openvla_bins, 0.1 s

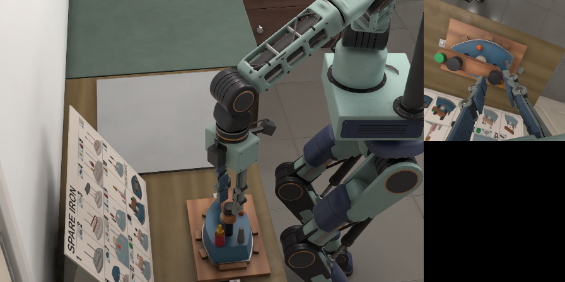R 38 121 1422, 0 75 66, 67 49 -55, 33. Base. Camera 1988, 1 -75 -66

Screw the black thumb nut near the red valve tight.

128 119 124 128 125 126 61 128 128 128
